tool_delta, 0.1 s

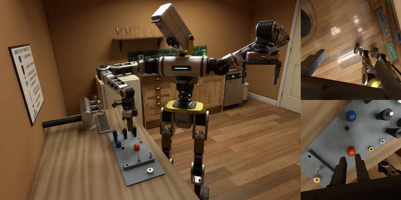R -135 494 927, 0 100 0, 12 0 99, 19. L 453 218 783, 0 100 0, -94 0 33, 110. Base. Camera 641, -2 34 94, 100 5 0

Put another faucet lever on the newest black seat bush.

R472443514501499501500 L500500501500500500500 B500500500
